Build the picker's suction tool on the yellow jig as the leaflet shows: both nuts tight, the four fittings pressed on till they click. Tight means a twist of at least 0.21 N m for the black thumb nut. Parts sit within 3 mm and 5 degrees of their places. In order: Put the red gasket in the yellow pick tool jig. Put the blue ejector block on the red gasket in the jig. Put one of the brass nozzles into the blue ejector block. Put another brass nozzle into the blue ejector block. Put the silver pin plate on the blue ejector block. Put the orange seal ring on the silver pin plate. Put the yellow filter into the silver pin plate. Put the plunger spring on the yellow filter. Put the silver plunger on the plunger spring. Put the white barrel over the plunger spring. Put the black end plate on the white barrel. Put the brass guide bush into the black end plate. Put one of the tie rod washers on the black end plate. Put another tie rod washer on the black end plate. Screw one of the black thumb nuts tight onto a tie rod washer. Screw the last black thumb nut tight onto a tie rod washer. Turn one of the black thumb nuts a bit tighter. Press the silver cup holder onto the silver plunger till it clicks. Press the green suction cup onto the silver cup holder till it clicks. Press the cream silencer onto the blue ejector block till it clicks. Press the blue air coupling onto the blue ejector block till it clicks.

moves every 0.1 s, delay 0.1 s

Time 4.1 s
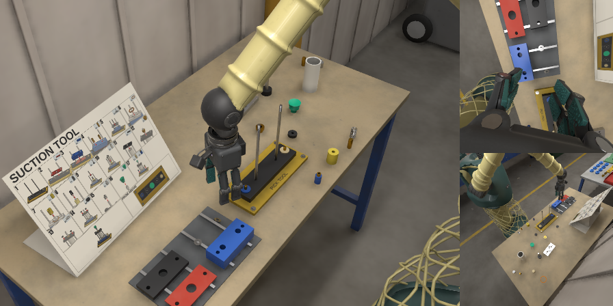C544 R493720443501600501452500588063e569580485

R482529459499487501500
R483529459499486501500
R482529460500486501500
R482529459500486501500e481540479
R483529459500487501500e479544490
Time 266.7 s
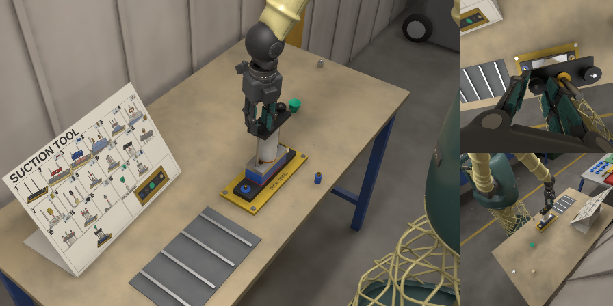C544 R517704490501600500581499558033e583556534

R501500500499446500500
R500500500500446500500e495526544
R500500499500445500500
R500501499500445500500e495528538
R500500499500445500500
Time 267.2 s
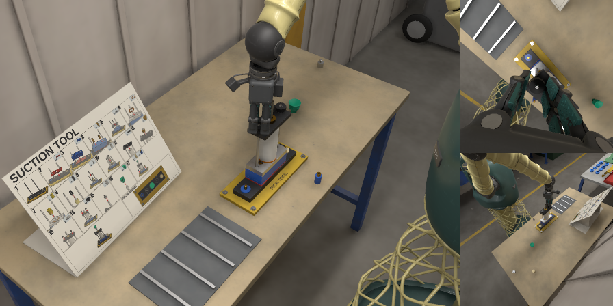C544 R517704490500600500491500600033e581570557

R500500500500445499500e496528531
R501500499500445499500
R501501499499445500500e497526526
R500500499499446500500e496526524
R500500500500446500500
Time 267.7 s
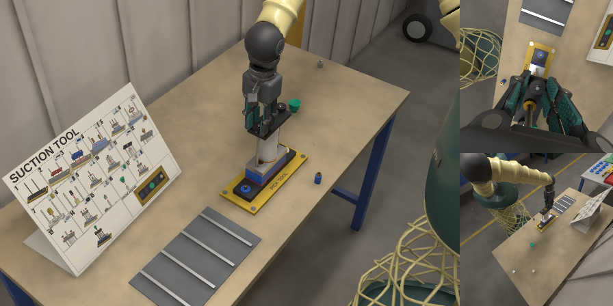C544 R517704490501600500409501542033e579584572

R500500500500447500500e497522517
R501500499500448500500
R500500499499447500500e497521515
R500500499499448500500
R500501500500448500500e498519512
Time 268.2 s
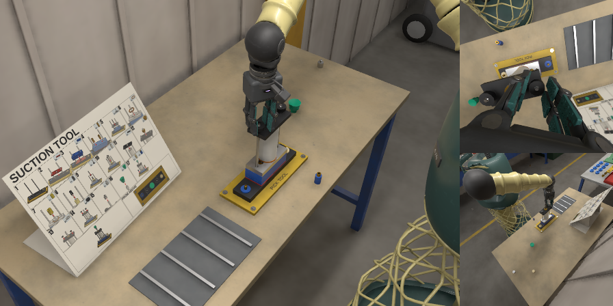C544 R517704490501600500416500446033e578595580

R501500499500447500500
R500499499500447500500e498518510
R500500499500447500500
R500501500499447500500e498517509
R500500500499456499500
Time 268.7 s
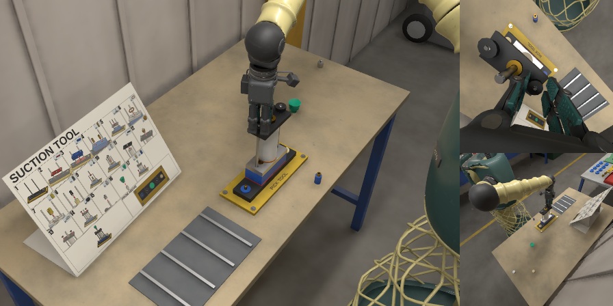C544 R517704490500600500500500400033e577604585

R501500500500476500500
hold
hold
hold
R500500499500500500467
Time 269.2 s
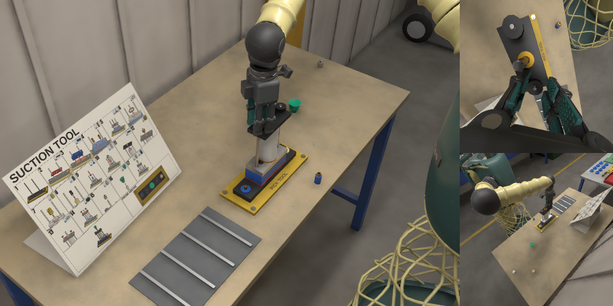C544 R517704490500600500530500405033e576606586

hold
hold
R502499498
R502499498500508499500e500501501
R502499498500529499500
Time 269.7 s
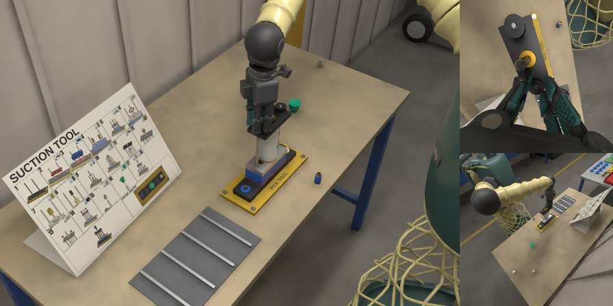C544 R517704490500600500526500403025e576606586

R502499498500545500500e501488494
R502499498500551500500
R502499498500552500500e502485491
R502499498500553499500
R502499498500552499500e502483490
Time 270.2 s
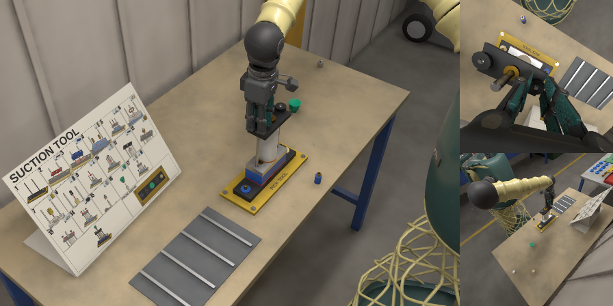C544 R517704490501600500439500421025e577598582

R502499498500552500500e502483489
R502499498501553500500
R502499498501553499500e502480486
R502499498500552499500
R502499498500552500500e503479484
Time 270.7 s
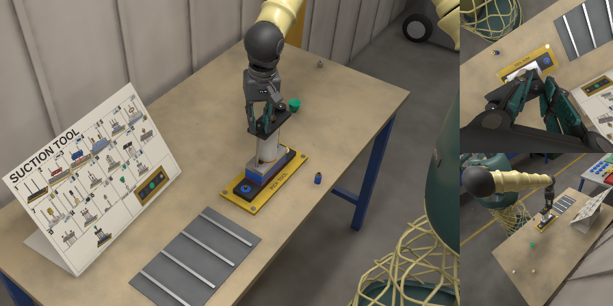C544 R517704490500600500400500507025e579588575

R502499499501553500500
R502499499501552499500e503477479
R502499499500553499500
R502499499500553500500e503476475
R502499499501553500500
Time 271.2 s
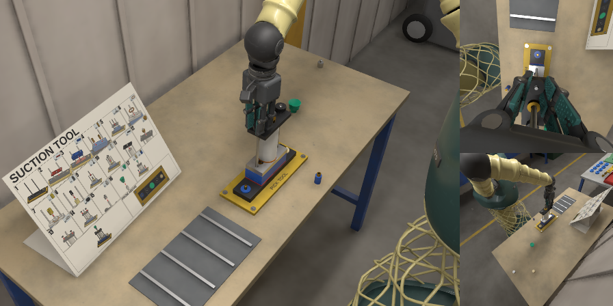C544 R517704490500600499450501587025e580575564

R501499499501553499500e503474469
R501499499501549499500
R501498499501539500500e503481474
R501498499501532500500
R501498499500529500500
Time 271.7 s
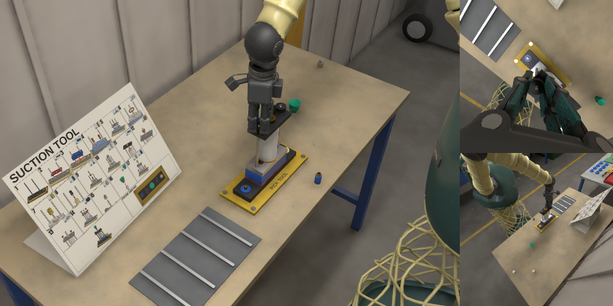C544 R517705490501600500528500596025e582564549

R501498499500529500500
R501498499500528500500e503487478
R501498499500528500500
R501498499500528500500e503489478
R501498499501528500500
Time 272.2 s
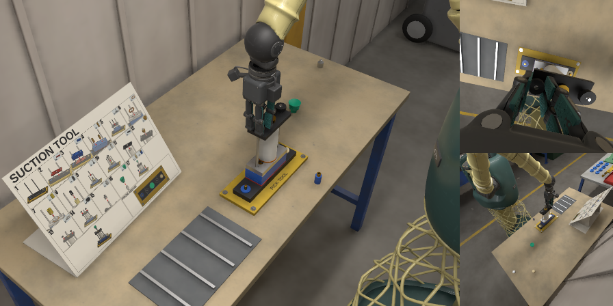C544 R517705490501600499573500569025e583558537

R501498499501528500500
R501498499501528500500e502490477
R501498499500528500500
R501497499500528500500
R501497499500528500500
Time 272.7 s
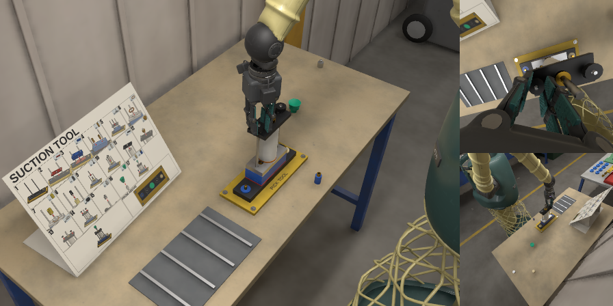C544 R517705490501600500597500524025e584553524

R501497499500529500500
R501497499501529500500e503493475
R500497499501526500500
R500497499500519500500
R500497499500513500500
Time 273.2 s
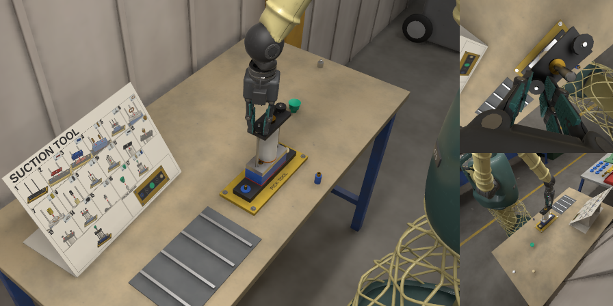C544 R517705490501600500598499478025e584550513

R500497499500511500500
R500497499500511500500
R500497499500510500500
R500500499500500500500
hold
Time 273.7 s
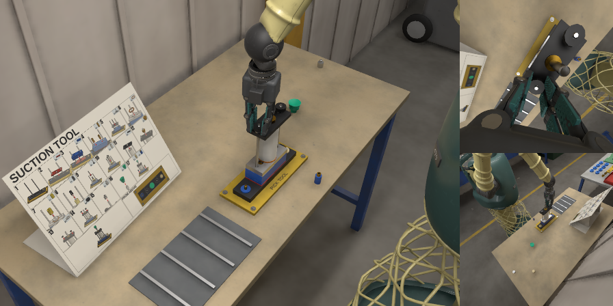C544 R517705490501600500594499467025e584549509

hold
hold
hold
R500500499500500500514
R500500499500500500508
hold
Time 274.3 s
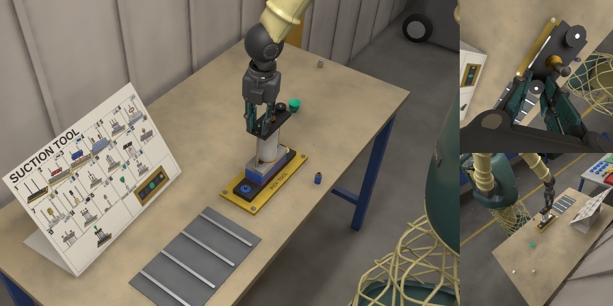C544 R517705489501600500595499467033e584549509

hold
hold
hold
R501497500
R501487500500499500500
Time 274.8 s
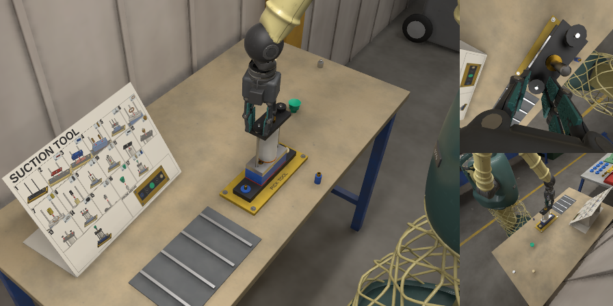C544 R517705490501600500595499468033e585549509

R501475501500497500500
R503462504500490500500e529487522
R507457508500480500503
R509466512500472500500
R510479514500468499500e521502545
